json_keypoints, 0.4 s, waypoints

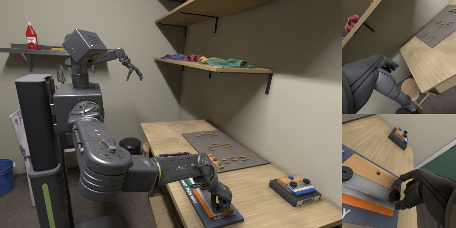R 477 -473 57, 0 -1 -100, 94 -34 0, 11, tips -2 21 105, 27 54 106, 6 37 61, -8 34 54, -18 33 49. L 378 448 372, 0 0 -100, -100 0 0, 81, tips 13 10 103, 18 -89 104, 3 -90 105, -11 -90 102, -24 -88 86. Base. Camera 95 -868 559, 39 87 -31, 92 -39 6
{"right": {"points": [476.9, -472.0, 177.4, 462.0, -467.4, 57.4, 491.5, -478.1, 57.4], "thumb": [-2.0, 21.5, 105.1], "index": [26.7, 53.6, 105.7], "middle": [5.5, 37.4, 61.2], "ring": [-8.3, 34.5, 54.4], "little": [-18.2, 33.1, 49.2]}, "left": {"points": [378.5, 448.2, 492.5, 328.0, 448.1, 372.6, 428.6, 448.1, 372.4], "thumb": [12.6, 10.4, 103.3], "index": [17.7, -89.1, 104.2], "middle": [3.4, -89.6, 105.2], "ring": [-10.5, -90.1, 102.1], "little": [-23.6, -87.9, 85.7]}, "base": [0.0, 0.0, 0.000]}

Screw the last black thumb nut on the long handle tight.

{"right": {"points": [476.7, -473.0, 178.0, 467.9, -469.4, 58.0, 486.7, -476.3, 58.1], "thumb": [12.1, 35.4, 104.1], "index": [19.1, 37.1, 100.5], "middle": [5.5, 37.3, 61.2], "ring": [-8.3, 34.5, 54.5], "little": [-18.0, 33.1, 49.3]}, "left": {"points": [378.2, 448.8, 492.4, 327.8, 448.7, 372.4, 428.4, 448.7, 372.4]}, "base": [0.9, 0.5, -0.001]}
